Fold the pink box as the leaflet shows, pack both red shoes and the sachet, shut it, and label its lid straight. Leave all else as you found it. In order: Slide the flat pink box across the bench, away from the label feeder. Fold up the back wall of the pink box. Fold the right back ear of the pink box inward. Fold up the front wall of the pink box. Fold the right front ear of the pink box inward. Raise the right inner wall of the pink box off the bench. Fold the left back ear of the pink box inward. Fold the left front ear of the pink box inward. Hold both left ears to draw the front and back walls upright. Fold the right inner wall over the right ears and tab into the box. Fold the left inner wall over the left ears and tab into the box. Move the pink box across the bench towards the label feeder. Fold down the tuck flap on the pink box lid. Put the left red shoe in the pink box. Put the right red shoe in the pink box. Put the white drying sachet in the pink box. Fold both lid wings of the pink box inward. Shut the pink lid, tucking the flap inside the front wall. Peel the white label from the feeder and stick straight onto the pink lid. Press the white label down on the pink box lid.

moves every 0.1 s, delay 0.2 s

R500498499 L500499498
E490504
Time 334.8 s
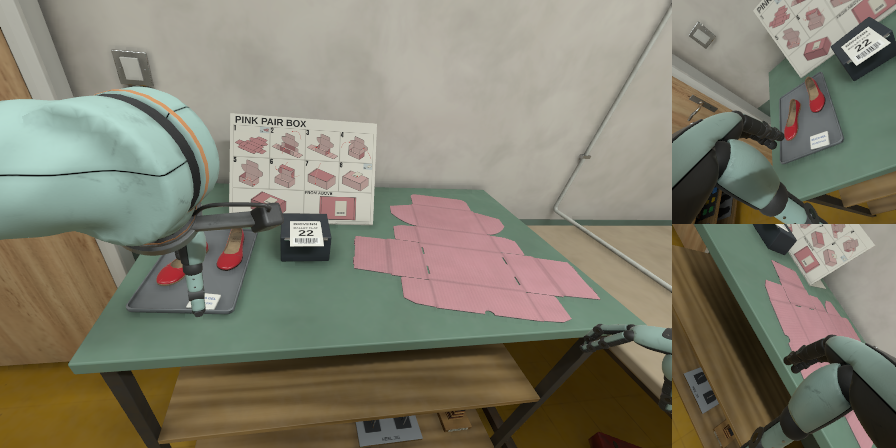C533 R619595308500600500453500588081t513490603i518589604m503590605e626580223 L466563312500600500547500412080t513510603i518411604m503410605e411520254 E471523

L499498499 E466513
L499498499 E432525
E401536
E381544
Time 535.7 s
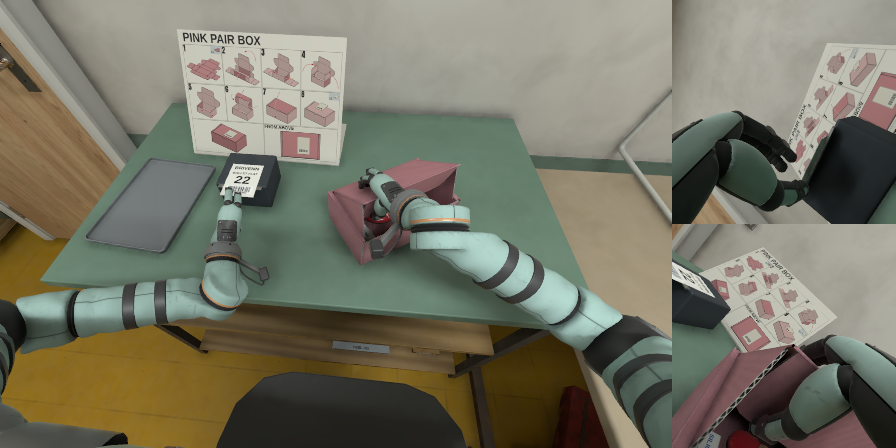C554 R518609342481590540471456585053t514509605i518574606m504575605e596601270 L446619349474543587482586452020t513477604i518445605m503445605e390591274 E506550

R504499494495499498500t500500501i500500501m500501500
R504500493496498497500t500499500i500500501
R504501493496498497500t500498500i500501500m500501500
R504501494495499497500t500487499i500508499m500506500
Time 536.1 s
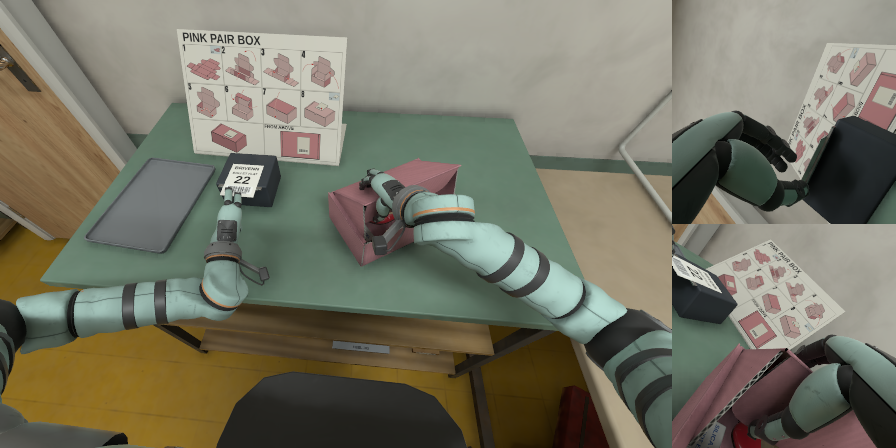C554 R519609340483593533469464588059t514508606i518578606m504579605e596600271 L446619349474543587482586452020t513477604i518445605m503445605e390591274 E506550

R504500495495499497500t500480496i500510497m500511499
R504500496496498497500t500480494i500509497m499510499
R504500497496498498500t499491497m499507499
R503499496496498498500t499499500m499503500
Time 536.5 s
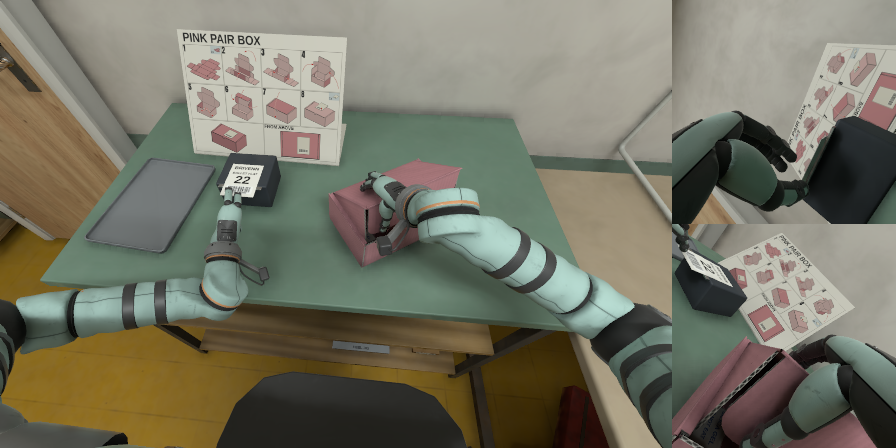C554 R520610338487595526465470589081t514493604i518588604m504589605e597598273 L446619349474543587482586452020t513477604i518445605m503445605e389591274 E506550

R503498496496498497500t499503502i499499501m500500501
R503499497496498497500m500498501
R503499497497499498500i499496501m500496501
R504499497497499498500m500494501
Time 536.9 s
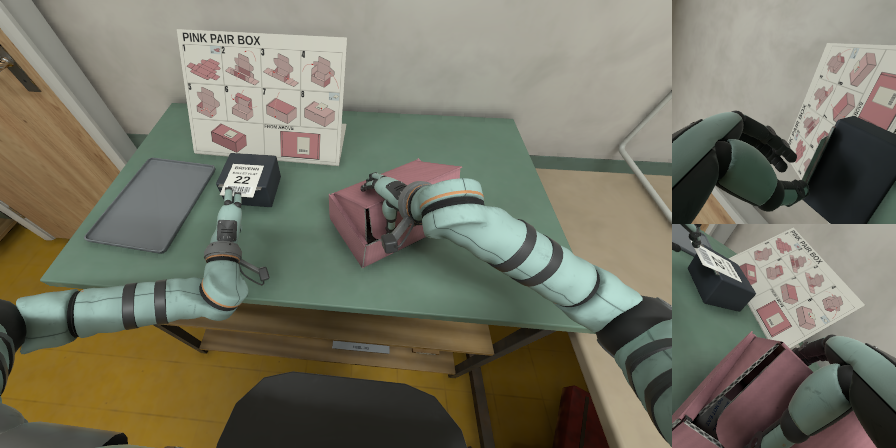C554 R521610336489597521461477589081t513488603i518593602m503596604e599595274 L446619349474543587482586452020t513477604i518445605m503445605e389591274 E506550

R503499497497498498500i499495501m500494501
R502500498i499495502m500494502
R501501499498500500500i500494502m500494502
Ri500492502m500493502
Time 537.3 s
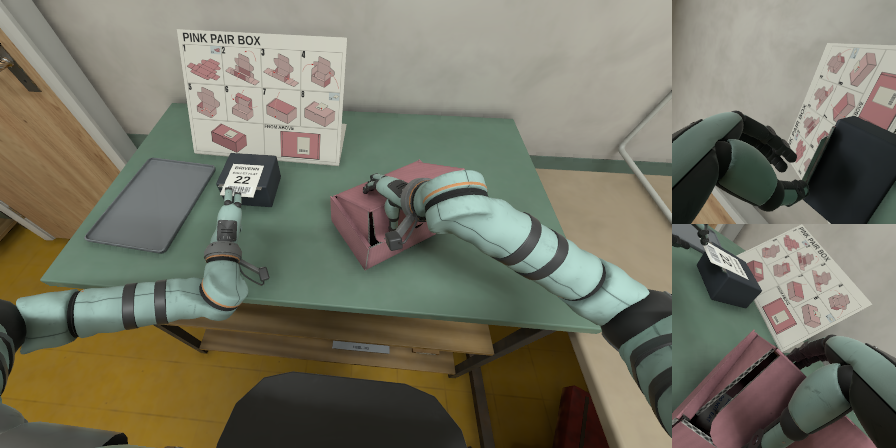C554 R523609335492598517459481589081t512489603i518591603m503594604e600593276 L446619349474543587482586452020t513477604i518445605m503445605e389591274 E506550

Ri500491502
Ri499491502m500493501
Ri499490503m500493501
Rt501502501i499489503
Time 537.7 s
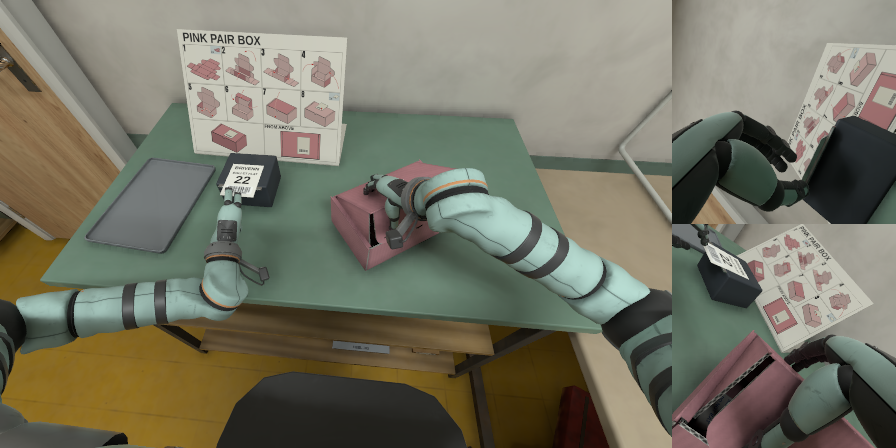C554 R523609335491598516459482589081t512488603i518588604m503591605e600593276 L446619349474543587482586452020t513477604i518445605m503445605e390591274 E506550

Rt501504501i500487504m500496501
R501500499500499500500t501510503i500489503
R501499501i500491502
R500499502501499501500t500509503i500492501m500498500
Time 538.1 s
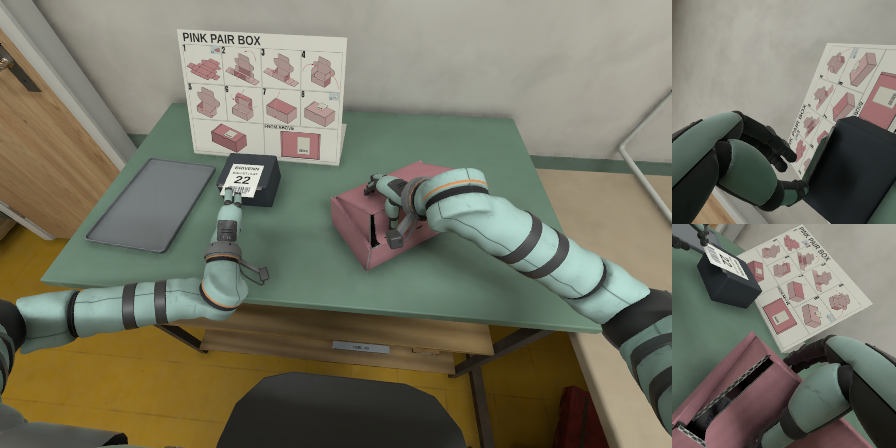C554 R523609336491598517459481589081t512488602i518587605m503590605e600593276 L446619349474543587482586452020t513477604i518445605m503445605e390591274 E506550

R499499502502500501500t499504501m500498500
R499499502502500501500t499504501i500493501m500498500
R499499502502500501500i500493500m500498500
R500499502502500501500t499504501m500498500
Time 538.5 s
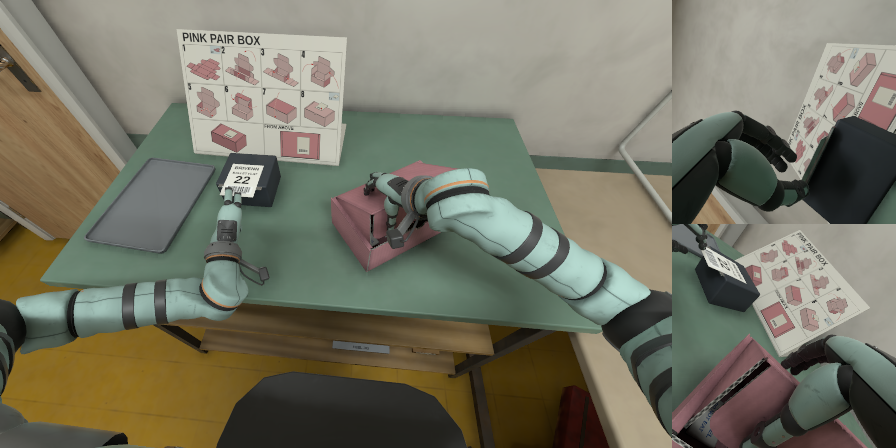C554 R522608337490598519458478588077t513495605i518582606m503587606e600593275 L446619349474543586482586452020t513477604i518445605m503445605e389591274 E506550

R500499502t499504501
Rt499505501m500498500
Ri500495501
hold
